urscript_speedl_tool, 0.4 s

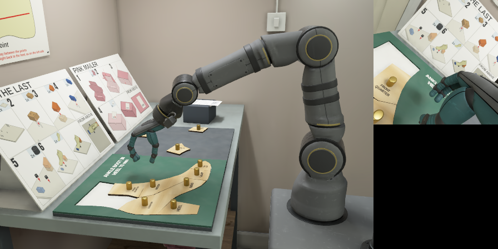R -123 358 835, -5 100 -4, -95 -3 31, 32, tips 13 17 105, 20 61 105, 5 61 105. Base. Camera 1244, -1 31 95, 100 3 0

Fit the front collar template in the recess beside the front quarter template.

speedl(in_tool([-0.223, -0.026, -0.013, 0.03, -0.03, -0.30]), a=5)
rq_move(154)
set_thumb([0.000, 0.000, 0.000])
set_index([0.000, 0.000, 0.000])
set_middle([0.000, 0.000, 0.000])
set_base([0.000, 0.000, 0.000])
